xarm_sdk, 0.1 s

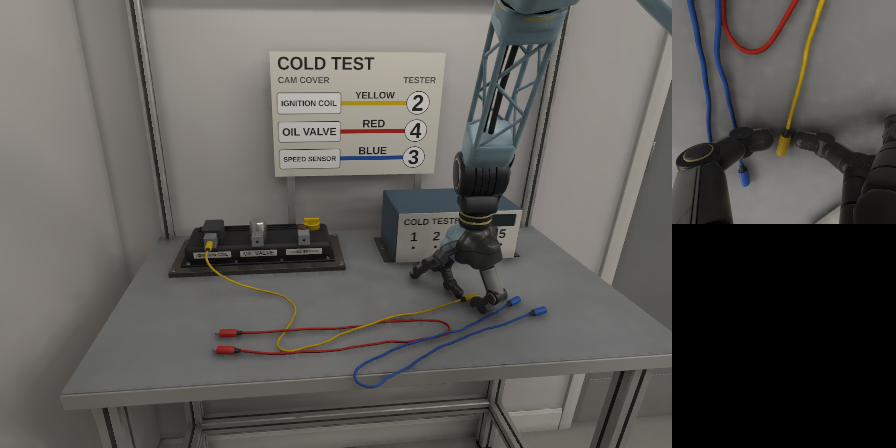R 665 -264 3, 2 -7 -100, 100 0 2, 23, tips 0 -24 157, 30 125 157, 0 22 160, -30 122 159. Camera 162 384 498, 77 -50 -39, -54 -84 1
arm.set_servo_cartesian([665.4, -264.2, 3.2, 179.0, 4.2, 89.9])
arm.set_gripper_position(129)
arm.move_thumb(0.0, -24.5, 157.2)
arm.move_index(30.3, 124.7, 156.6)
arm.move_middle(0.0, 21.9, 159.6)
arm.move_ring(-30.3, 122.4, 159.1)

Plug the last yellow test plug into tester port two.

arm.set_servo_cartesian([665.5, -264.1, 0.1, 179.0, 4.2, 89.8])
arm.set_gripper_position(127)
arm.move_thumb(0.0, -22.9, 158.0)
arm.move_index(30.3, 124.8, 156.5)
arm.move_middle(0.0, 20.5, 160.3)
arm.move_ring(-30.3, 125.7, 155.9)
